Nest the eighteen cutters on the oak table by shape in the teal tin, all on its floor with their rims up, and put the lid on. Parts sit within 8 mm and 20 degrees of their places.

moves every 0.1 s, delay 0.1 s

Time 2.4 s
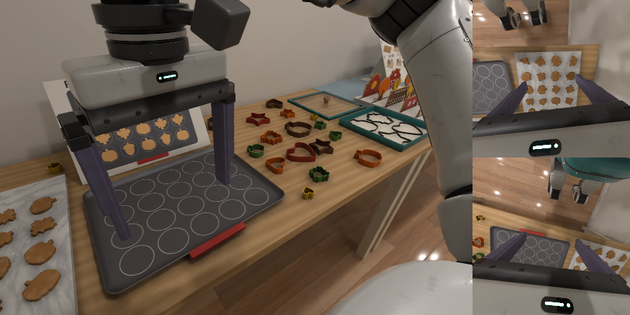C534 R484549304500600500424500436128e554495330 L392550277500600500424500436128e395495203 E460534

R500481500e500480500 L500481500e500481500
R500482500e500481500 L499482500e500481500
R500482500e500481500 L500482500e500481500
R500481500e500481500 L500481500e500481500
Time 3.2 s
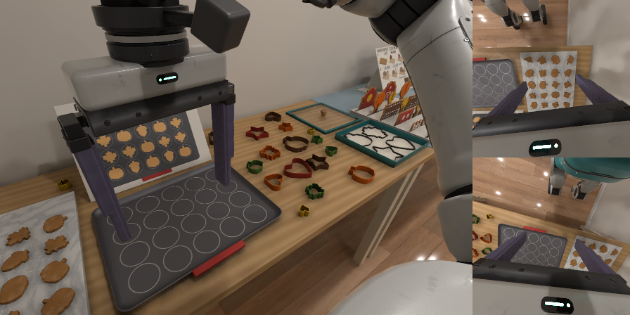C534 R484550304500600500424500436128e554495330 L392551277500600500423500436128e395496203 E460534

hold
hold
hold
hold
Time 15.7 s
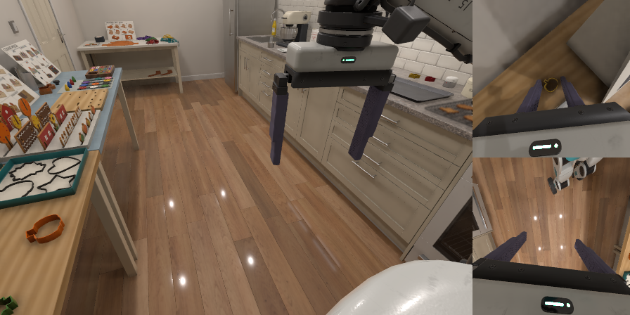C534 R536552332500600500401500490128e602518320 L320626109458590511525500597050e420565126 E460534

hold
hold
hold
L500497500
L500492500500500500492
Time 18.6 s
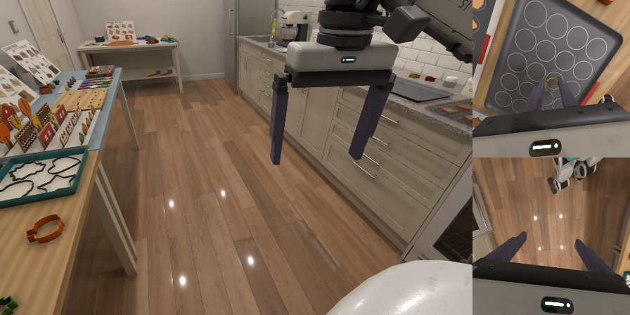C534 R536552332500600500401500490128e602518320 L381608213495600503556500583035e399537138 E460534

L486500545499503497500e477479548
L490500527500502499500
L494499513501501500500
hold
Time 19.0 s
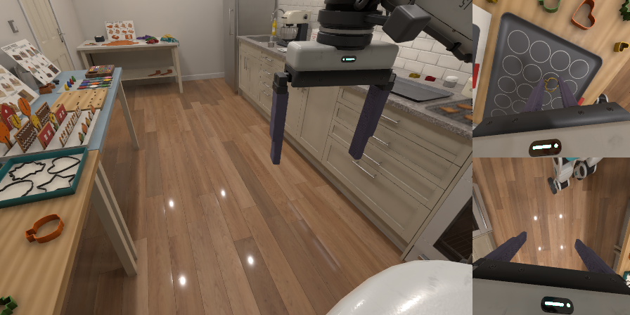C534 R536552332500600500401500490128e602518320 L375608232500600499561501579035e387528159 E460534

hold
hold
B502500497
B508500488
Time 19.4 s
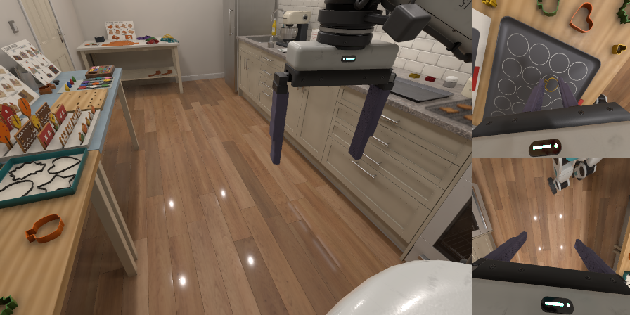C534 R536551332500600500401500490128e602518320 L374608233500600500561500579035e387528160 E460534

B517500476
B526499463
R500501502 L499501503 B533498452
B540498442
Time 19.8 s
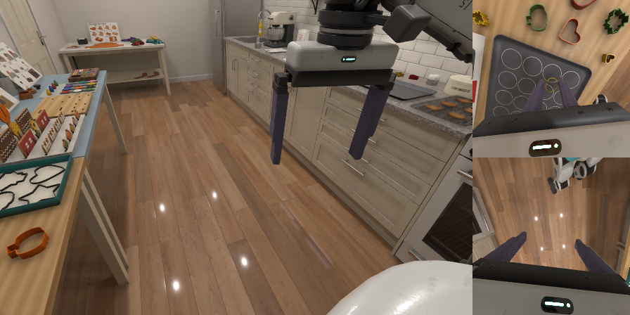C534 R536551332500600500401500490128e602518321 L374608233500600500561500579035e387528160 E460534

B545498435
L500500501 B548497430
R500500500 B550496427
B550496426
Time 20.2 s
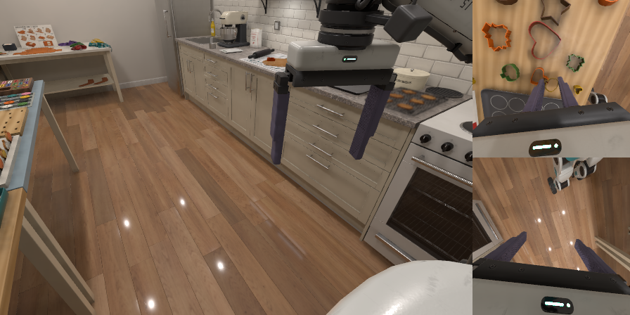C534 R536551332500600500401500490128e602519320 L374608234500600500561500579035e387528161 E460534

B549497428
B546497432
B542498439
B536498447
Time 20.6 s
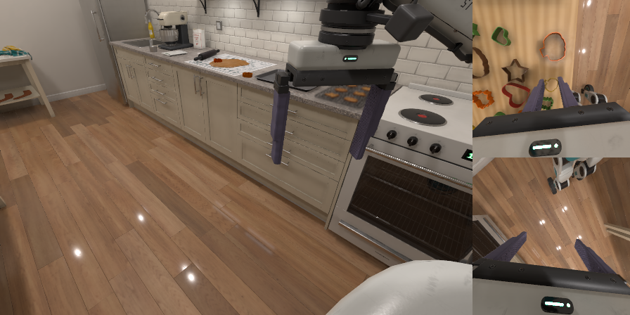C534 R536551332500600500401500490128e602519320 L374608234500600500561500579035e387528161 E460534

B529499457
B522499468
R500500499 L500499498 B513500481
B506500493
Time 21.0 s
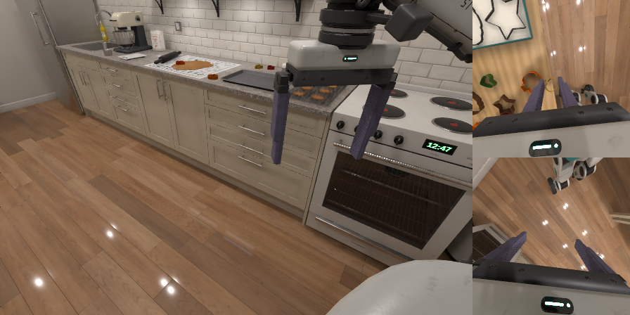C535 R536551332500600500401500490128e602518320 L374608234500600500561500579035e386528161 E460535

R500499499 L501500498 B505500500
B513500503
B523500505
B532500506
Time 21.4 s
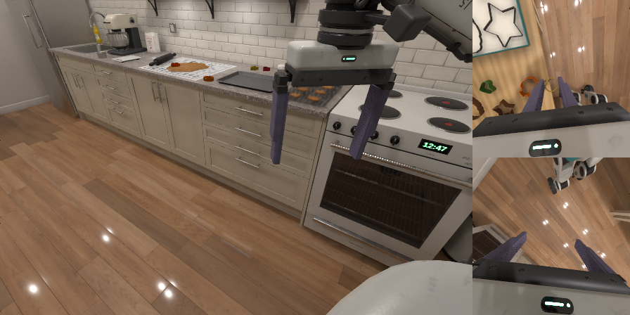C534 R536551332500600501401500490128e601518321 L374608234500600500561500579035e386528161 E460534

B540500507
B548501508
L499500500 B554501510
B559500511
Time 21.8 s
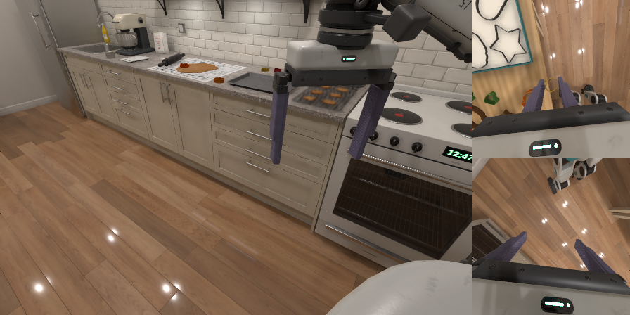C534 R536551332500600500401500490128e601518321 L374608233500600500561500579035e386528161 E460534

B562500511
B565501512
B567501512
B568501512
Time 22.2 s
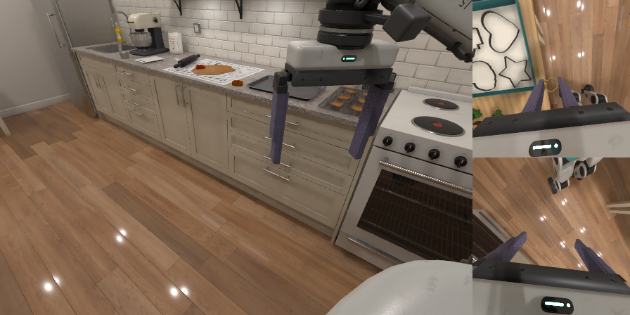C534 R536551332500600500401500490128e601518320 L374608233500600500561500579035e386528160 E460534

B567501512
B565501512
R500500499 B561501512
B557500511
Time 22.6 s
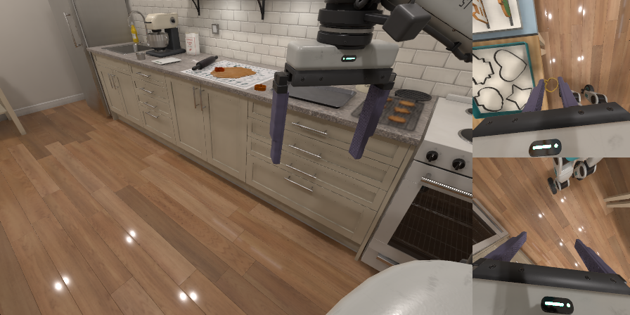C534 R536551332500600500401500490128e602518320 L374608233500600500561500579035e387528160 E460534

B552500510
B545500508
B538501507
B530500506
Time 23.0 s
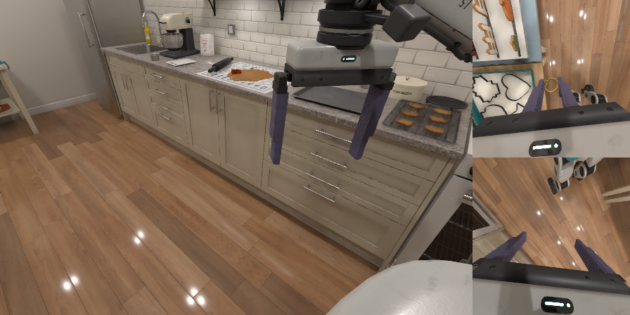C535 R536552332500600500401500490128e602518320 L374608233500600500561500579035e387528160 E460535

B521500504
B512500502
B505500502
B501500507
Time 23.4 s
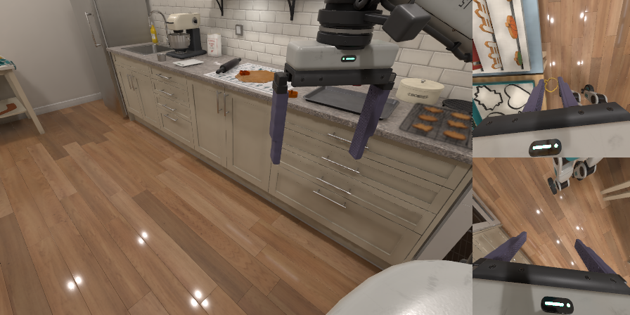C535 R536552332500600500401500490128e602518320 L374608233500600500561500579035e387528160 E460535

B501500516
B504500527
B506500538
R498500501 B507500547
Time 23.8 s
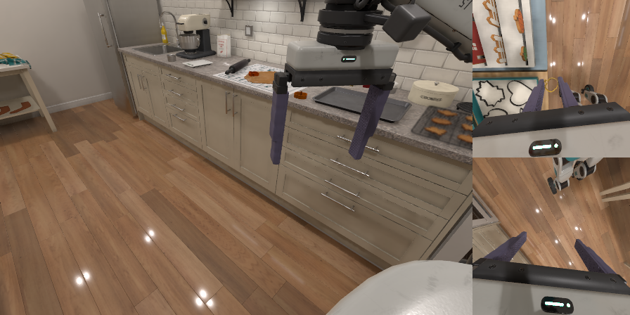C534 R536551332500600500401500490128e602518320 L374608233500600500561500579035e386528160 E460534

L500500499 B507500554
B508501561
L500500499 B509501567
R499500500 B509501572
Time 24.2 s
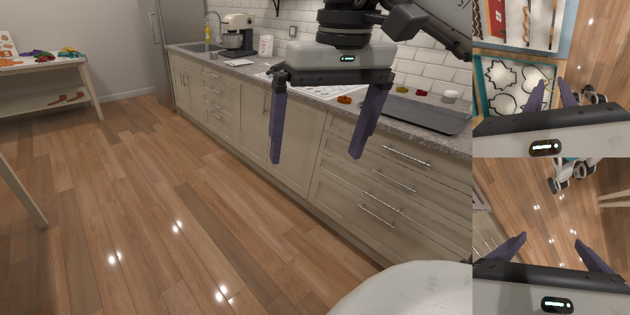C534 R535551332500600500401500490128e601518320 L374608233500600500561500579035e387528160 E460534

B509500576
L500500499 B510500578
B510501578
B510501576
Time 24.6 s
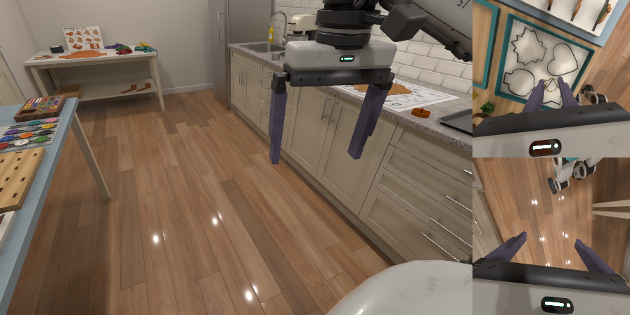C534 R535551332500600500401500490128e601518320 L374608233500600500561500579035e387528160 E460534

B510501574
B509501571
B508500566
B507500559
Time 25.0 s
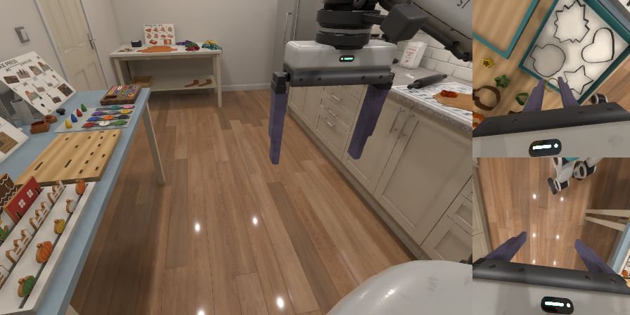C534 R535551332500600500401500490128e601518320 L374608233500600500561500579035e387528159 E460534

B507500551
L500500501 B506500543
B504500534
R501500500 B503501524
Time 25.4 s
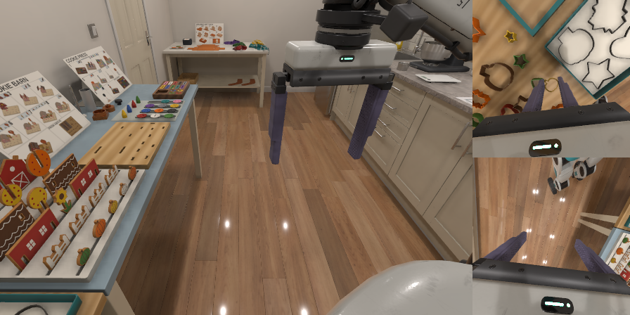C534 R535551332500600500401500490128e602518320 L374608233500600500561500579035e387528160 E460534

L501499500 B502500513
R501500500 L501500501
hold
hold
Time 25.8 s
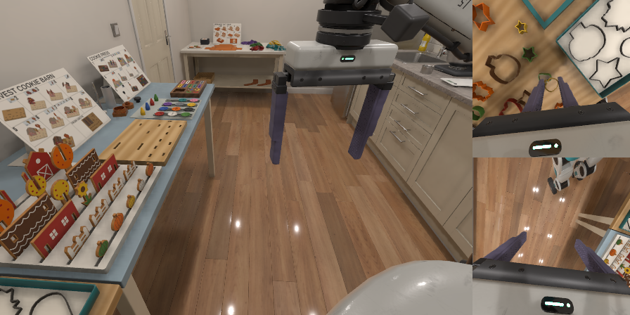C534 R536551332500600500401500490128e602518320 L374608233500600500561500579035e387528160 E460534

L499500500
hold
hold
hold
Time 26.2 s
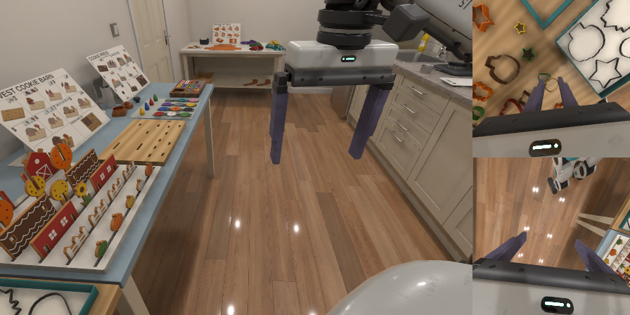C534 R536551332500600500401500490128e602518320 L374608233500600500561500579035e387528160 E460534

L500500504501501501500
L500500511502502503500
L501500525505505507500
L501500540509509510500
